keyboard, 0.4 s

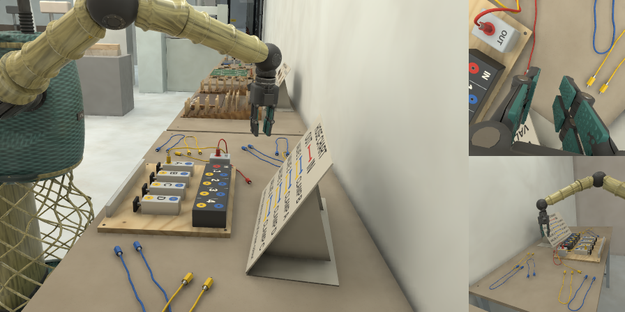R 97 326 1216, -3 100 7, 97 1 25, 30. Base. Camera 501, 1 33 94, 100 -3 0

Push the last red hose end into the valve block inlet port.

> d3 f75 s4 q2 z24
